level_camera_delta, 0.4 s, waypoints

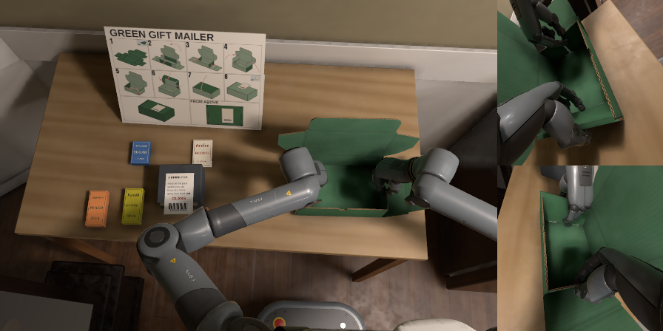R 351 1158 355, 13 96 -23, -71 25 66, 0, tips 16 39 123, 24 50 122, 6 45 64, -14 42 56. L 128 1172 371, -34 94 1, -90 -32 -30, 24, tips 16 -17 124, 26 -72 125, 6 -44 75, -13 -41 65. Base. Camera 1213, -1 94 35, 100 2 0

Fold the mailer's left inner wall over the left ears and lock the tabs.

R501508499498500500500t510519493i499489495m500500500r500500501 L500505501499500500476t505461487i497532487m500500495r500499496 B500500500
